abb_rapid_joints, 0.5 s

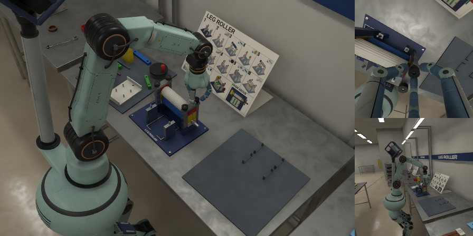R joints 8 6 108 1 56 82, 411 -59 1043, 1 0 -100, -2 -100 0, 29, tips 0 -23 147, 20 11 147, -19 11 146. Torso joints 257. Base. Camera -294 -781 2076, 43 50 -75, 76 -65 0
MoveAbsJ [8.2,6.3,108.4,1.5,56.2,82.0], vmax, fine, tool0;
g_MoveTo 28.9;
Set_thumb [0.0,-22.6,146.8];
Set_index [19.7,11.4,146.8];
Set_middle [-19.0,11.0,146.0];
Set_torso [257.0];
Set_base [0.0,0.0,0.0];

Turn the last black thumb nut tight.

MoveAbsJ [8.2,6.4,108.4,1.4,56.1,14.6], vmax, fine, tool0;
g_MoveTo 28.6;
Set_thumb [0.0,-22.2,146.7];
Set_index [19.3,11.0,146.8];
Set_middle [-18.9,11.6,146.0];
